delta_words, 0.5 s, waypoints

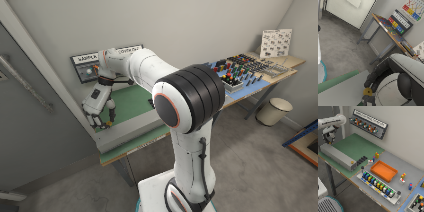R -253 471 353, -1 100 1, -51 0 -86, 17, tips 22 45 176, 34 83 178, 9 82 178, -14 60 80, -31 59 72. Base. Camera 611, 0 71 70, 100 0 0

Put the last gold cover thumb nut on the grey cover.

R left 52 down 12 near 58 tipnear 1 ccw 17 close 14t500509498i499497499m500495498r500500500l501500500 B500500500
